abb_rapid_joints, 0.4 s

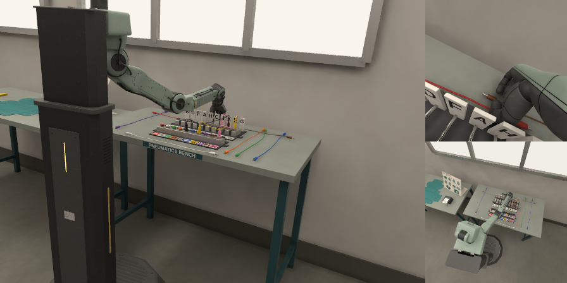R joints 19 55 46 20 -68 -10, 864 -172 866, 1 24 -97, 99 -11 -2, 9, tips 22 37 128, 23 78 130, 8 52 89, -13 49 79. Torso joints 549. Base. Camera -1058 -833 1400, 90 31 -31, 34 -94 7
MoveAbsJ [19.4,54.8,46.0,20.1,-68.1,-10.5], vmax, fine, tool0;
g_MoveTo 8.8;
Set_thumb [22.0,37.0,128.1];
Set_index [23.3,77.6,130.2];
Set_middle [7.6,52.3,88.8];
Set_ring [-13.4,48.8,79.2];
Set_torso [549.4];
Set_base [0.0,0.0,0.0];

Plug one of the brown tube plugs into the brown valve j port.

MoveAbsJ [19.3,53.4,46.5,20.7,-66.4,-10.9], vmax, fine, tool0;
g_MoveTo 0.0;
Set_thumb [23.7,53.4,121.6];
Set_index [26.3,60.9,123.6];
Set_middle [7.7,52.3,81.8];
Set_ring [-13.4,48.9,73.9];
Set_base [-0.3,0.0,0.0];
